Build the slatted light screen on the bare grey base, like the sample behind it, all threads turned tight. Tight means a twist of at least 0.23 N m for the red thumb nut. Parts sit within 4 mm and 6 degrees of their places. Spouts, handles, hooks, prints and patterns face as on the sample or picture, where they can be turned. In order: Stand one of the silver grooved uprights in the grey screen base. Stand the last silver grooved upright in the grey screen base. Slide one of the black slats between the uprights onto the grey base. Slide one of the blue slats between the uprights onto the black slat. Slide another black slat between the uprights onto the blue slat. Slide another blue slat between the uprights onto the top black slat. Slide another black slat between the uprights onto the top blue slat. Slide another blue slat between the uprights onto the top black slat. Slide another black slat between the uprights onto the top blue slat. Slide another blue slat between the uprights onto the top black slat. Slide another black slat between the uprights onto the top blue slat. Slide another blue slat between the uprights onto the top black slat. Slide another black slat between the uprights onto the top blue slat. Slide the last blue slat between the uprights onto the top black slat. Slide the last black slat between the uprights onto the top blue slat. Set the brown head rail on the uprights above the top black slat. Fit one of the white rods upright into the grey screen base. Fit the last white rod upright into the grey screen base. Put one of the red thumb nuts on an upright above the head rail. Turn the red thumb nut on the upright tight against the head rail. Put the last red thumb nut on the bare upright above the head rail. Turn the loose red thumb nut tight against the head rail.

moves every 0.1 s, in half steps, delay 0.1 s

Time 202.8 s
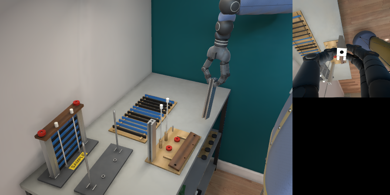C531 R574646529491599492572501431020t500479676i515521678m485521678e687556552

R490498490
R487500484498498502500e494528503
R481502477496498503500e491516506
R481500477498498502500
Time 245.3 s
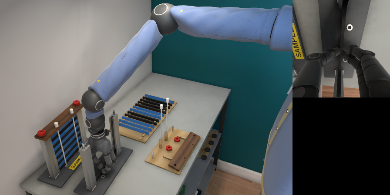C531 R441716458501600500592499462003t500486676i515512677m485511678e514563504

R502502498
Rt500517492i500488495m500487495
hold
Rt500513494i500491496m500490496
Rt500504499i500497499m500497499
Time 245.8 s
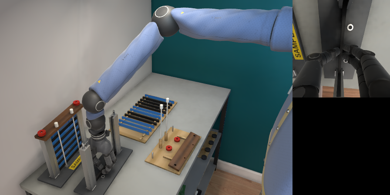C531 R441717458501600499593499462004t500485676i515513678m485512678e514565505

Rt500499500i500501500m500501500
Rt500498500i500502500m500502500
Rt500497500i500503500m500503500
Rt500495500i500504500m500504500
Rt500494501i500504500m500506500
Rt500494501m500504500
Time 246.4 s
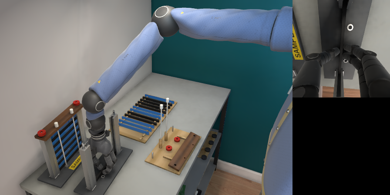C531 R441717458501600500592499462011t500483676i515516678m485516678e514566504

R502494498t500494501
R500476498t500494501i500501500
R500452498t500498500
R493422497t500502500
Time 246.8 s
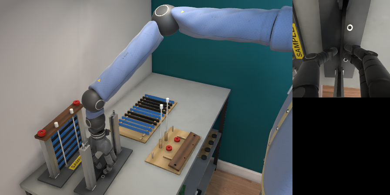C531 R441714458501600500592499462020t500477677i515518678m485519678e515564505

R483400497
R465388497500500498500e494434491
R453386497t500501500e488434478
R446386496e484434469
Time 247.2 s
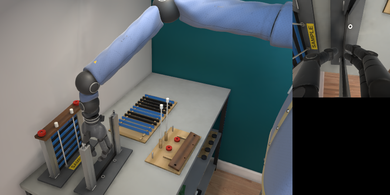C531 R437696458501600499593499462017t500479677i515519678m485519678e515552506

R449386500500500498500
R454386517500502498500
R468392537499502496500
R493418571500504498500
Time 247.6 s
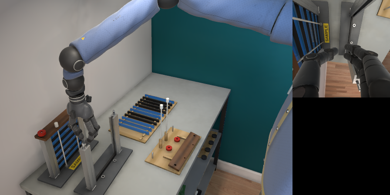C531 R425669460502600499592498461017t500479676i515519678m485519678e514537502

R519450596500508498500
R540480612500510498500e548492560
R550500611500508498500e550496560
R551510608500508500500
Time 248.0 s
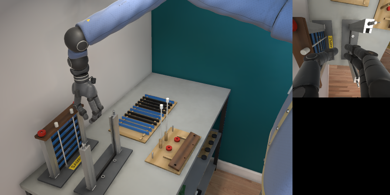C531 R429660478503600498590496457017t500479676i515519678m485519678e522530511

R553510608500508500500
R553510608500508498500
R554510610500508498500
R553510608502508500500e550508545
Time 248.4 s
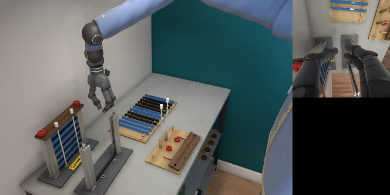C531 R440663502503600497588496452017t500479676i515519678m485519678e535531525

R554510610502510500500e554520549
R554508610500510500500e557538552
R556512611500510498500
R555514607502512498500
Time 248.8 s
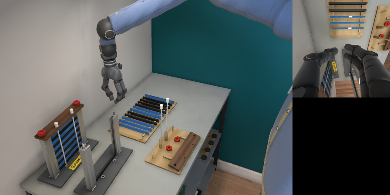C531 R453666529504600496584495445017t500479676i515519678m485519678e548534536

R557518603502518500500
R559522603500526500500
R560526600500534500500
R564534598502544500500e544534528
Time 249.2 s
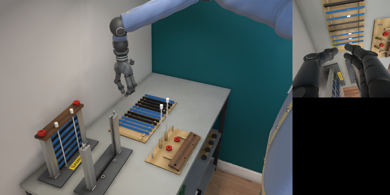C531 R465671553504600495574494433017t500479676i515519678m485519678e560539545

R565540593502550500500
R567544591500556500500
R567544591500558500500
R568546591500560500500
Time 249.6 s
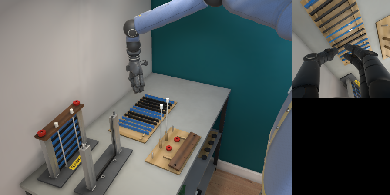C531 R479681573502600494543493410017t500479676i515519678m485519678e572547552

R568546589502562500500
R568546587502560500500e536552516
R566546587500560500500e526548509
R568546589500560500500
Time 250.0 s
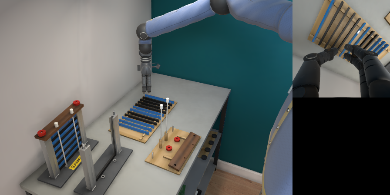C531 R493691594500600493499493400017t500479676i515519678m485519678e583557557

R566546587502558500500
R557548574502550500500
R546550556502540502500
R526548532502524502500
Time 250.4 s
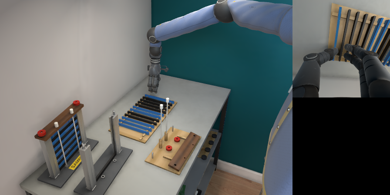C531 R506702612497600493460493409017t500479676i515519678m485519678e589567558

R512542512502510500500
R502524500
hold
hold
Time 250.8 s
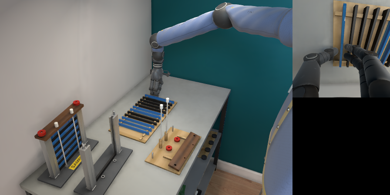C531 R508711615497600494453493412017t500479676i515519678m485519678e588574557

R504494497
hold
hold
R499510496t500502500i500499500m500499500
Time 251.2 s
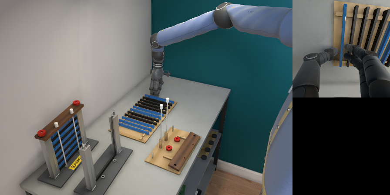C531 R508710615497600494453493412017t500479676i515519678m485519678e589574558

R499522496t500507497i500495498m500495498
R499524494t500503499i500498499m500498499
R501516496t500508497i500494498m500494498
R501514496t500499501i500500501m500500501
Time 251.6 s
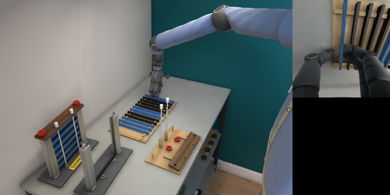C531 R508715615497600494453493412010t500484675i515516677m485516677e587577557

R501514496t500505498i500496499m500496499
Rt500495502i500503502m500503502
R502504498i500503502m500503502
Rt500494503i500503502
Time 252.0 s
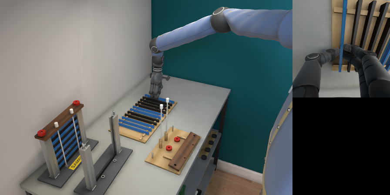C531 R508717615497600494453493412008t500485675i515515677m485515677e586579556

Rt500498501i500503501m500503501
Rt500503501i500502501m500502501
Rt500505500i500501500m500501500
Rt500505500
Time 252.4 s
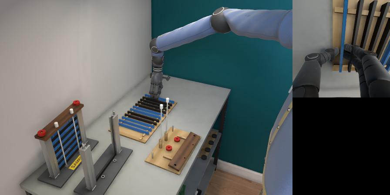C531 R508717615497600494453493412012t500482677i515516678m485516678e586579556

Rt500506500
Rt500505500
Rt500501499
Rt500506496i500495498m500495498
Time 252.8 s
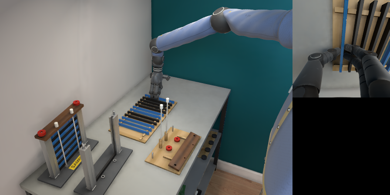C531 R508717615497600494453493412006t500488677i515517678m485517678e586579556

Rt500512494i500489496m500490496
Rt500516492i500487495m500487495
Ri500488496m500488496
hold
Rt500515493
hold
R501494496
R501482496
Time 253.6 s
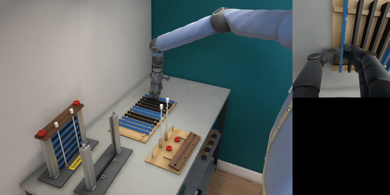C531 R508718615497600494453493412003t500489676i515514677m485514677e586579556

R501466494
R498440490e503466504
R494420481500498500500e507456507
R478420449500492500500e505458507
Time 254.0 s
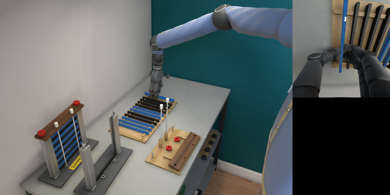C531 R508712614497600494453494412003t500489676i515515677m485514677e588574558

R461434414500486498500
R452444399502482498500
R449446396502482498500
R451450395500482498500
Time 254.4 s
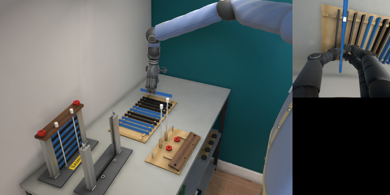C531 R500697599497600495462495408003t500489676i515515677m485514677e592564559

R449448394500480498500e466472490
R451448393500478498500e461472489
R451446393500476500500
R451448395500474500500
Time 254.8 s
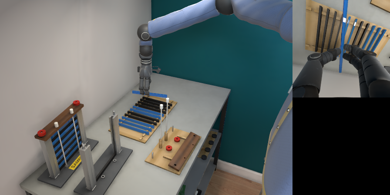C531 R490687578499600496475496403003t500489676i515515677m485514677e588557559

R451450395500472498500e450474483
R451450395500468498500e443472478
R449450396500466500500e442472476
R453452395500466500500e444476476
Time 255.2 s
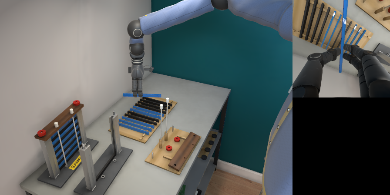C531 R479677555500600497496497400003t500489676i515515677m485514677e580550555

R453448395500466500500e444474474
R453450393500464500500e435474468
R451448393500464498500e432474464
R451450395500464498500e436472464
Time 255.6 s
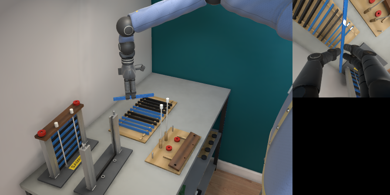C531 R468667533500600498522498403003t500489676i515515677m485514677e569543550

R451452395500464500500e437472461
R453452393500464500500e435476458
R456456388500462500500e431458448
R458462386500460500500e429446440
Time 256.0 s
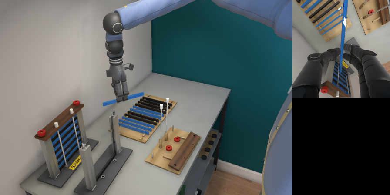C531 R459658514501600499544498410003t500489676i515515677m485514677e555537542

R460466386500460500500e431454438
R463470383500460500500e433472440
R465474383500458502500e435480439
R465478383500458502500e437486439
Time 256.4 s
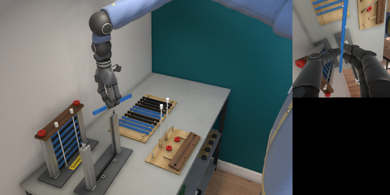C531 R449650487502600500571498430003t500489676i515515677m485514677e541526528

R467482384500460500500e439488436
R472492399500464500500e446496443
R478506419500472500500e456504453
R488526449500482500500
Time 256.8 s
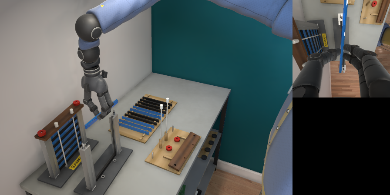C531 R442647464501600501589499454003t500489676i515515677m485514677e528522515

R495542474
R500546492498498502500
R501540496
R502522498
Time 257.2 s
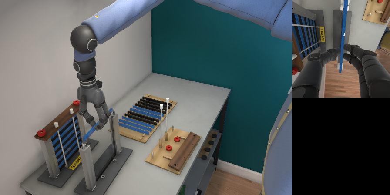C531 R440655457501600501592499461003t500489676i515515677m485514677e523527511

R501506496
hold
R501496496
hold
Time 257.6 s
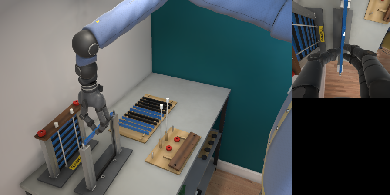C531 R440658456501600500592499462003t500489676i515515677m485514677e523529511

R502502498502500500500
R502506498t500514494i500488495
R501510496
R501512496
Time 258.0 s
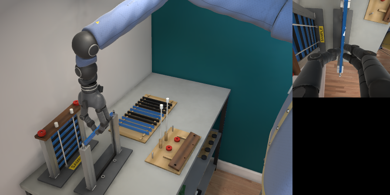C531 R440659457501600501592500462003t500489676i515515677m485514677e522530511

R502518498
R502528498
R502550498
R500572498502500502500e484548493
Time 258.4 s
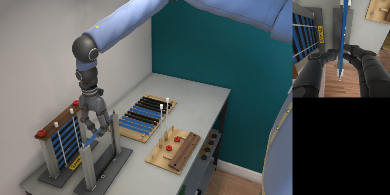C531 R440664457501600501592499461003t500489676i515514677m485514677e522533511

R502588498e482556489
R501594496e482566489
R502596498e484568489
R502594498
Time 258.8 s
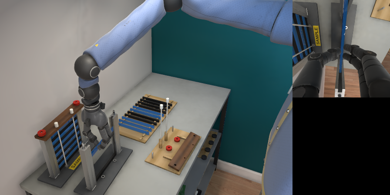C531 R440682457501600502592500461003t500489676i515514677m485514677e518544509

R502594498
R502590498
R502574498
R500552498
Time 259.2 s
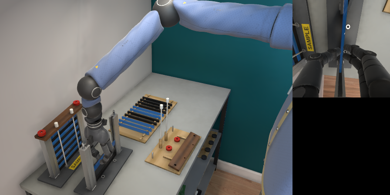C531 R440700457501600502592500461003t500489676i515514677m485514677e515558506

R501534496
R502522498
R502510498
hold
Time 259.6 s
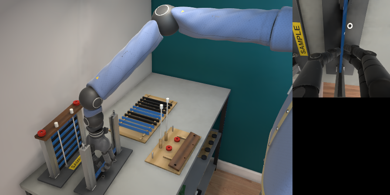C531 R440712457501600502592500461003t500489676i515514677m485514677e515565505

hold
Rt500507497i500494498m500494498
Rt500501500i500499500m500499500
Rt500499500i500502500m500501500
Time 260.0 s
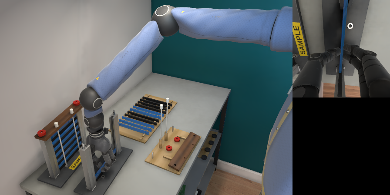C531 R440712457500600502592500461004t500488676i515515677m485514677e515565505

Rt500498500i500503500m500503500
Rt500497500i500504500m500504500
hold
Ri500501500m500501500
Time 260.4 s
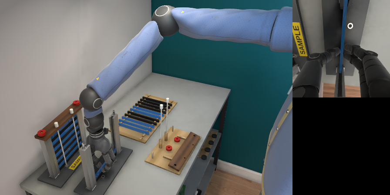C531 R440713457500600502592500461009t500486677i515517677m485517677e515565505

Rt500496499i500499500
R500484498t500496500i500499501m500500501e495490495
R500464498t500496500i500500501
R495434497
R491408498
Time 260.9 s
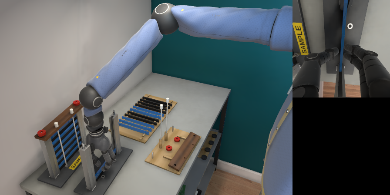C531 R440711457500600502592501462015t500481676i515518678m485519678e515562505

R479390498500500498500
R467386496497500496500e493434485
R461384499497502496500
R461380510499506496500
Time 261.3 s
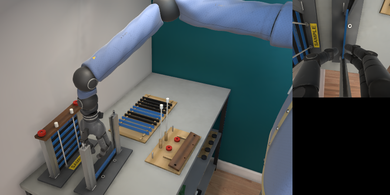C531 R436688457501600501592500462017t500480676i515519678m485519678e515549506

R477390531499518496500
R497402560498532498500
R521426590498544498500
R539450605498550498500e558488566
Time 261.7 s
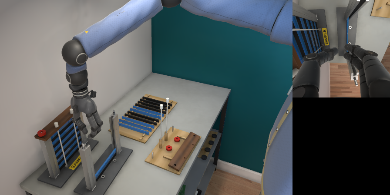C531 R430665463502600499586498450017t500479676i515519678m485519678e519536508

R546468609500554498500e565498571
R548472609500556498500e566502569
R550476609500554498500e570504566
R550476609500554498500e571506562
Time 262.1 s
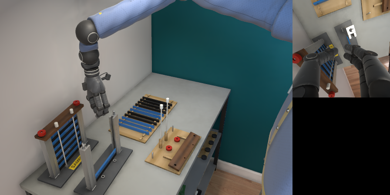C531 R439657487502600497560496420017t500479676i515519678m485519678e534534524

R552480610500554498500e573510559
R554488610500550498500e572512555
R553500608500544500500e567520550
R555514605500538500500e564524545
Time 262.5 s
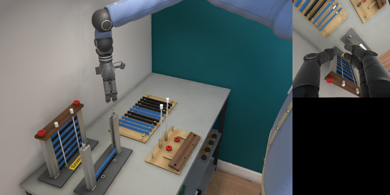C531 R450653511501600495525495403017t500479676i515519678m485519678e551535538

R557528603500532498500e559530540
R556538599500528500500e556534536
R555546595500524500500e553536532
R559552595500520500500e550538529
